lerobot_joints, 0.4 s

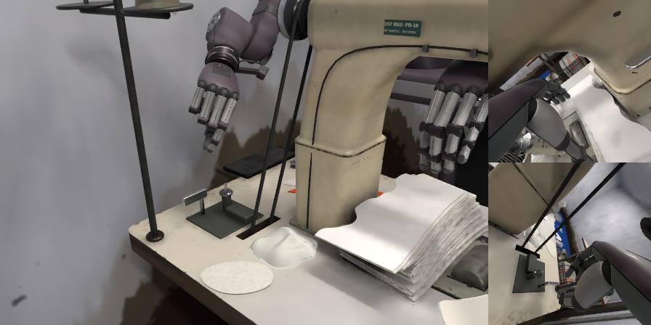R joints -11 50 -23 92 -75 -32 16, 796 -153 887, 47 -1 -88, 47 85 24, 14, tips 15 21 140, 15 63 140, 7 35 80, -9 32 70, -23 32 62. L joints -39 36 -41 109 0 7 4, 638 215 924, 0 0 -100, -100 0 0, 114, tips 15 24 137, 21 -109 141, 4 -109 141, -13 -110 136, -28 -111 118. Torso joints 506. Camera 1265 468 1183, -61 -69 -40, -73 68 -6
{"right_j1.pos": -11.0, "right_j2.pos": 50.3, "right_j3.pos": -22.8, "right_j4.pos": 92.3, "right_j5.pos": -75.4, "right_j6.pos": -32.3, "right_j7.pos": 15.5, "right_grip.pos": 12, "right_thumb_x.pos": 15.1, "right_thumb_y.pos": 20.5, "right_thumb_z.pos": 139.6, "right_index_x.pos": 15.2, "right_index_y.pos": 63.0, "right_index_z.pos": 140.1, "right_middle_x.pos": 6.5, "right_middle_y.pos": 35.1, "right_middle_z.pos": 79.7, "right_ring_x.pos": -8.8, "right_ring_y.pos": 32.0, "right_ring_z.pos": 69.9, "right_little_x.pos": -22.6, "right_little_y.pos": 32.0, "right_little_z.pos": 62.4, "left_j1.pos": -38.9, "left_j2.pos": 35.5, "left_j3.pos": -41.1, "left_j4.pos": 109.4, "left_j5.pos": 0.2, "left_j6.pos": 6.6, "left_j7.pos": 3.8, "left_grip.pos": 100, "left_thumb_x.pos": 15.0, "left_thumb_y.pos": 24.4, "left_thumb_z.pos": 137.4, "left_index_x.pos": 21.1, "left_index_y.pos": -109.3, "left_index_z.pos": 140.6, "left_middle_x.pos": 4.0, "left_middle_y.pos": -109.3, "left_middle_z.pos": 140.5, "left_ring_x.pos": -12.5, "left_ring_y.pos": -110.0, "left_ring_z.pos": 135.9, "left_little_x.pos": -28.0, "left_little_y.pos": -111.1, "left_little_z.pos": 118.1, "t1.pos": 505.6}

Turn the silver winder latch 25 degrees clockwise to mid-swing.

{"right_j1.pos": -8.0, "right_j2.pos": 61.3, "right_j3.pos": -25.3, "right_j4.pos": 73.9, "right_j5.pos": -92.4, "right_j6.pos": -38.1, "right_j7.pos": 25.5, "right_grip.pos": 5, "right_thumb_x.pos": 15.0, "right_thumb_y.pos": 23.4, "right_thumb_z.pos": 139.6, "right_index_x.pos": 15.2, "right_index_y.pos": 60.4, "right_index_z.pos": 140.3, "right_middle_x.pos": 6.6, "right_middle_y.pos": 35.6, "right_middle_z.pos": 79.9, "right_ring_x.pos": -8.8, "right_ring_y.pos": 32.0, "right_ring_z.pos": 70.2, "right_little_x.pos": -22.8, "right_little_y.pos": 31.9, "right_little_z.pos": 62.4, "left_j1.pos": -38.9, "left_j2.pos": 35.5, "left_j3.pos": -41.1, "left_j4.pos": 109.4, "left_j5.pos": 0.2, "left_j6.pos": 6.6, "left_j7.pos": 3.8, "left_grip.pos": 100, "left_thumb_x.pos": 15.0, "left_thumb_y.pos": 24.4, "left_thumb_z.pos": 137.4, "left_index_x.pos": 21.1, "left_index_y.pos": -109.3, "left_index_z.pos": 140.6, "left_middle_x.pos": 4.0, "left_middle_y.pos": -109.3, "left_middle_z.pos": 140.5, "left_ring_x.pos": -12.6, "left_ring_y.pos": -110.0, "left_ring_z.pos": 135.9, "left_little_x.pos": -28.0, "left_little_y.pos": -111.1, "left_little_z.pos": 118.1, "t1.pos": 505.6}
